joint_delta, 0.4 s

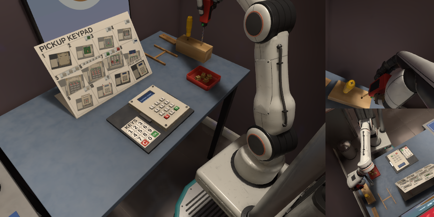R joints 14 22 61 -67 102 41, 649 -268 1114, 3 1 -100, 5 -100 0, 35, tips 12 36 175, 34 89 178, 11 95 178, -14 61 80, -31 59 72. Torso joints 380. Base. Camera -52 531 1542, 54 -43 -73, -61 -79 1

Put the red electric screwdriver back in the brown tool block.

R499498501499501501485t506538488i497485495m498481493r500500500l501500501 B500500500
